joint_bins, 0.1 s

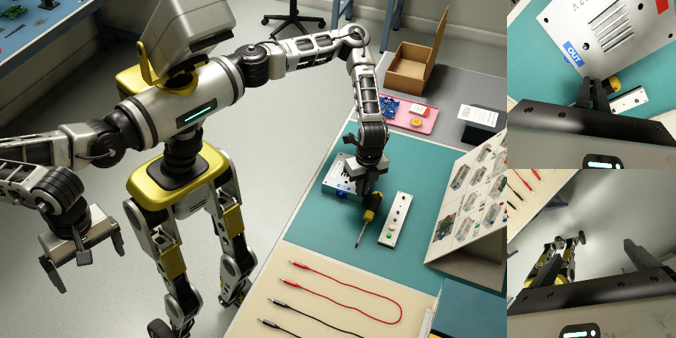R joints 10 111 12 112 118 -102 25, 310 -394 1199, 0 0 -100, 0 -100 0, 110. L joints 90 75 -112 113 81 -70 -164, 363 351 907, 0 0 -100, 40 92 0, 7. Torso joints 473. Base. Camera 936 -515 2005, -54 45 -71, 65 76 -2

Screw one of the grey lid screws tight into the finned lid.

128 128 128 128 128 128 128 255 128 128 128 128 128 128 128 1 128 128 128 128
